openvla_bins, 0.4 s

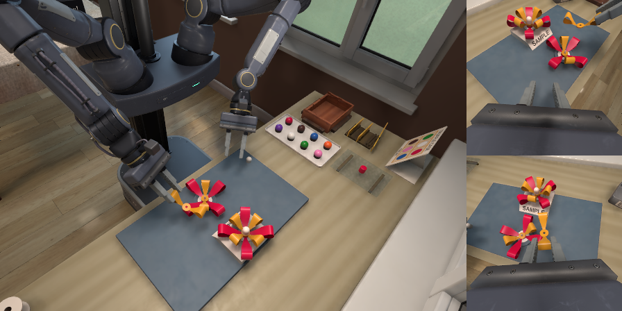R -154 97 731, 55 73 41, -40 66 -63, 26. L 3 -6 885, -14 99 5, -99 -15 4, 35. Base. Camera 738, 7 -67 -74

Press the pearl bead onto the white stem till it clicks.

132 128 138 126 112 73 53 158 113 154 144 143 138 80 128 128 128
